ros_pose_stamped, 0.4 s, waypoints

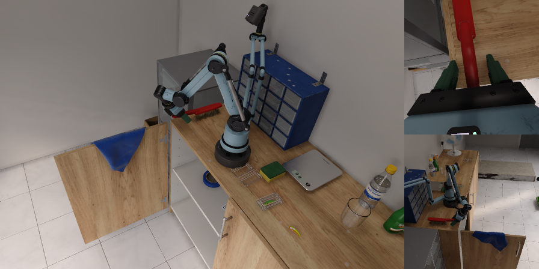R 264 -145 849, -42 -41 -81, -70 71 0, 60. Camera -19 967 1751, 12 -74 -66, -97 -23 8
pose: {position: {x: 0.2639, y: -0.1455, z: 0.8490}, orientation: {x: 0.362, y: -0.879, z: 0.117, w: 0.288}}
gripper: {position: 0.0601}

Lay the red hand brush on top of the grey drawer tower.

pose: {position: {x: 0.2639, y: -0.1452, z: 0.8491}, orientation: {x: 0.362, y: -0.879, z: 0.117, w: 0.287}}
gripper: {position: 0.0201}
